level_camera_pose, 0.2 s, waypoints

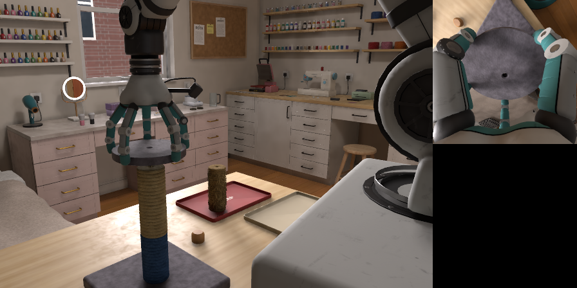R -139 188 716, -1 100 0, -86 0 -51, 142, tips 0 -80 147, 75 -24 147, 46 64 147, -46 63 147, -73 -24 147. Camera 519, 0 25 97, 100 1 0
R465547429499600500414500449142t500500500i500500500m500500500r500500500l500500500

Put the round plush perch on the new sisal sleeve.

R465548429499600500414500449127t500517502i473508502m481477502r518479502l527509501
